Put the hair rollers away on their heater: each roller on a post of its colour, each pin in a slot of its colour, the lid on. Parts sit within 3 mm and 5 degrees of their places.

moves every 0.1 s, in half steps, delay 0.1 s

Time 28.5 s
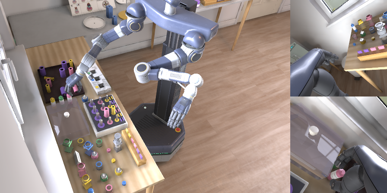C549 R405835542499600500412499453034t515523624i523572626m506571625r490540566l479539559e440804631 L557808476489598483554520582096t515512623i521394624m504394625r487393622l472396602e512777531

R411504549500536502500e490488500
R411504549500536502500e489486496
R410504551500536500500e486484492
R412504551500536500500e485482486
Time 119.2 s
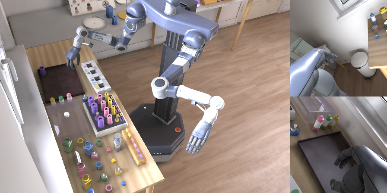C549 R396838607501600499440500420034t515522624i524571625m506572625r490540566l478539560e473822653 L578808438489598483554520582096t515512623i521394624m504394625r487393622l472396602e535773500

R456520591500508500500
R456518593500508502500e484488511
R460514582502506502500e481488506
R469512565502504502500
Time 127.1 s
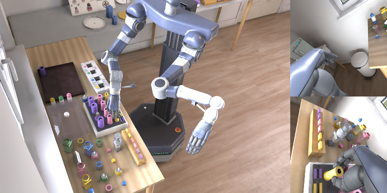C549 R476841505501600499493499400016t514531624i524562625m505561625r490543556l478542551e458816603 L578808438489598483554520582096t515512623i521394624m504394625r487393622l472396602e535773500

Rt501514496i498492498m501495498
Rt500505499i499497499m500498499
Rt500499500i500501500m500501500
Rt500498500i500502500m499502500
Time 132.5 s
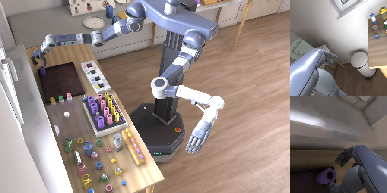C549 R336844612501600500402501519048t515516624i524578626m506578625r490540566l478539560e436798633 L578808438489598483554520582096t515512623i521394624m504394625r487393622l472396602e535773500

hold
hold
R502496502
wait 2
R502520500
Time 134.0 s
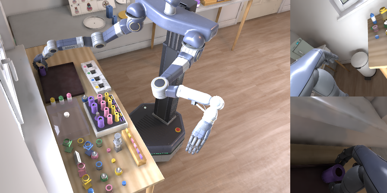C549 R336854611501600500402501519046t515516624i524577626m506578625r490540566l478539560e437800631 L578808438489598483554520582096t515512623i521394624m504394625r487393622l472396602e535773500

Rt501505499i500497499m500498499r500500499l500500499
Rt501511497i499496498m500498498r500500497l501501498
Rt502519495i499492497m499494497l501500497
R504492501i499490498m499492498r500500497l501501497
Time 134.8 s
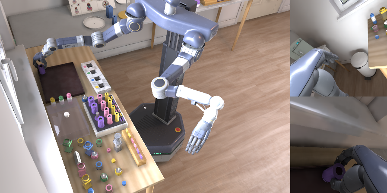C549 R337848610500600500402500519031t515524624i524570625m506570625r490540561l479540556e437800633 L577808438489598483554520582096t515512623i521394624m504394625r487393622l472396602e535773500

R563444444500478500500
R575468434500474500500i498489497r500501497l500501498
R582480426500474498500
R582482424500474498500e526528497
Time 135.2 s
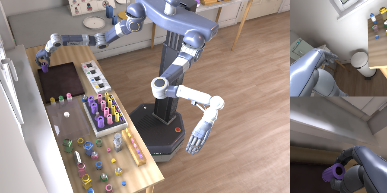C549 R348836599500600500400500505031t515524624i524570625m507570625r490540559l479540553e442806635 L578808438489598483554520582096t515512623i521394624m504394625r487393622l472396602e535773500

R582484424500472498500r499501499l500501499e522524496
R582486426500472498500e521520492
R582484424500472500500e518518489
R582484424500472500500r500502499l500500499e514514485
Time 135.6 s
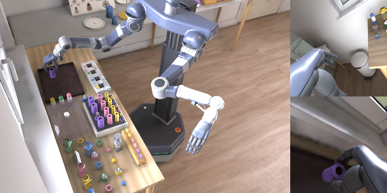C549 R366832583500600500401500485031t515524624i524570625m507570625r490541557l478541552e447811634 L578808438489598483554520582096t515512623i521394624m504394625r487393622l472396602e535773500

R582484426500474498500e509510484
R580484427500474498500t501516496i499491498m499494498e507506482
R580484427500472498500t501512497i499493498m499495498e504506479
R580484427500472500500e500504478
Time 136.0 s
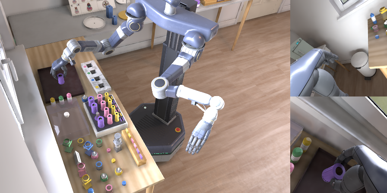C549 R383829566500600500406500465031t515524624i524570625m506570625r490543556l478541551e450814631 L578808438489598483554520582096t515512623i521394624m504394625r487393622l472396602e535773500

R580484427500474500500e498500476
R580484427498474498500t501513497e495496472
R581484429500474498500e492494469
R579482429500474500500e490492465
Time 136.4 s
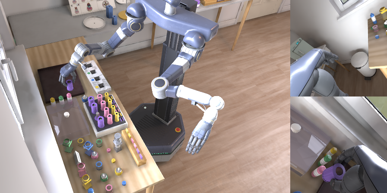C549 R401826550500600500415500447031t515524624i524570625m506569625r490543556l478541551e450815626 L578808438489598483554520582096t515512623i521394624m504394625r487393622l472396602e535773500

R578482427500474500500e489488461
R580484427500472500500e488486457
R581484429498472498500e490486455
R579484429498474498500e491482451
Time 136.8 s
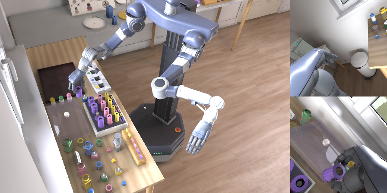C549 R418822534500600501428500431031t515524624i524570625m506569625r490543556l478541551e448812617 L578808438489598483554520582096t515512623i521394624m504394625r487393622l472396602e535773500

R579484429500474500500e492478447
R581484429500474500500e496478444
R579488429498474500500e500478443
R573496432498474500500e503482449
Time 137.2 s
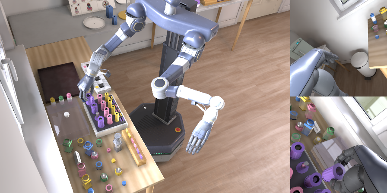C549 R436819517500600501443501418031t515524624i524570625m506569625r490543556l478541551e446808606 L578808438489598483554520582096t515512623i521394624m504394625r487393622l472396602e535773500

R551520454500482500500
R525538479500492498500t500515497i499492499
R508530497t500513497i499493499m501496499
hold
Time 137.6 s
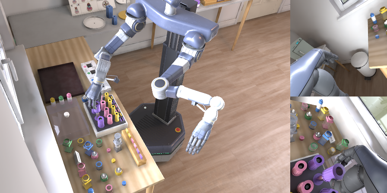C549 R447823506500600501455501411031t515524624i524570625m506570625r490543556l478541551e448807599 L578808438489598483554520582096t515512623i521394624m504394625r487393622l472396602e535773500

R499498504498500500500i499492498
hold
R500500502
R499512504
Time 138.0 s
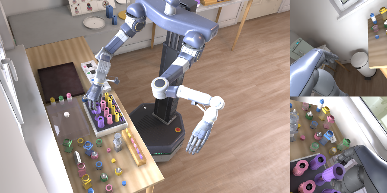C549 R447824506501600500455500411031t514524624i524570625m507570625r490543556l478541551e449808600 L578808438489598483554520582096t515512623i521394624m504394625r487393622l472396602e535773500

R497526505
R497532505
R501532504
R503540504
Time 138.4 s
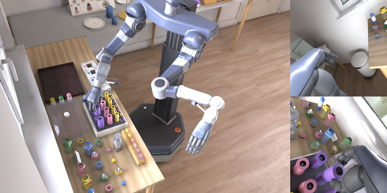C549 R447829507500600500455500411031t514524624i524570625m507570625r490543556l478541551e450810602 L578808438489598483554520582096t515512623i521394624m504394625r487393622l472396602e535773500

R500548502
R500544502
R498534502
R500518502
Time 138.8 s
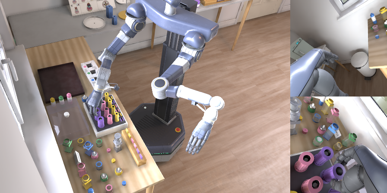C549 R447838507501600500455501411031t514524624i524570625m507570625r490543556l478541551e454814604 L578808438489598483554520582096t515512623i521394624m504394625r487393622l472396602e535773500

hold
R500500502
hold
Rt503513497i499493499
hold
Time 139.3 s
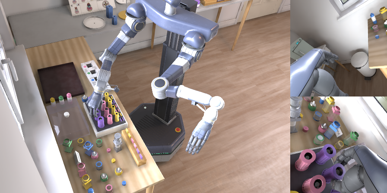C549 R447841507501600500455500411031t514524624i524570625m507570625r490543556l478541551e454815605 L578808438489598483554520582096t515512623i521394624m504394625r487393622l472396602e535773500

hold
R498500502
hold
hold
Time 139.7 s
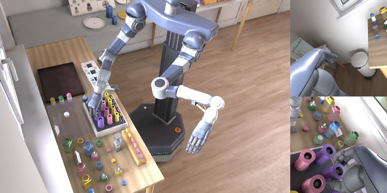C549 R447841507501600500455500411031t515524624i524570626m507570625r490543556l478541551e454815605 L578808438489598483554520582096t515512623i521394624m504394625r487393622l472396602e535773500

Rt502516496i499491498m499494498
L500498502e509538506
Rt502518495i499490497m499493497 Le522572510
Rt502519495m500493498 Le531580513
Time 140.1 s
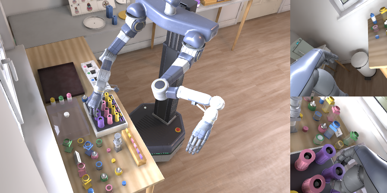C549 R446841507501600500455500411031t515524624i524570626m506570625r490543556l478541551e454815605 L578808438489598483554520582096t515512623i521394624m504394625r487393622l472396602e536776500

R500500502t501517496i499491498 Le535578516
Rt501515496i499492498m500495499 Le542574517
Rt501513497i499493499m500496499 Le546570518
Rt501515496i499492498m500495498 Le550564517
